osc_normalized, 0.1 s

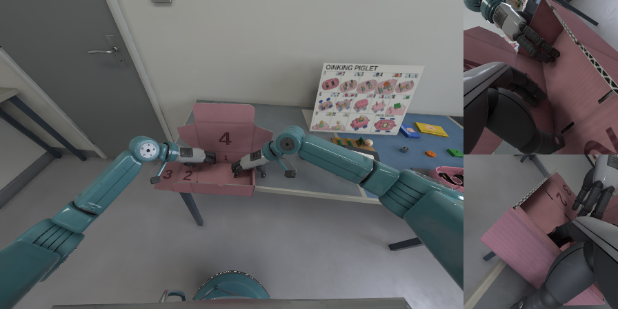R 498 -76 778, 9 -3 -100, 9 100 -3, 90, tips 15 -5 124, 21 100 125, 4 98 125. L 542 108 798, 38 -14 -91, -8 98 -19, 55, tips 15 -12 124, 22 -82 125, 4 -82 125. Base. Camera 174 -2 1284, 65 -1 -76, -2 -100 0

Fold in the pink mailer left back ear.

[0.000, 0.000, 0.000, 0.000, 0.000, 0.000, -0.94, 0.000, 0.000, 0.000, 0.000, 0.000, 0.000, 0.000, 0.000, 0.000, -0.025, 0.100, -0.005, -0.019, 0.012, -0.030, -0.15, 0.000, 0.000, 0.000, 0.000, 0.000, 0.000, 0.000, 0.000, 0.000, 0.000, 0.000, 0.000]
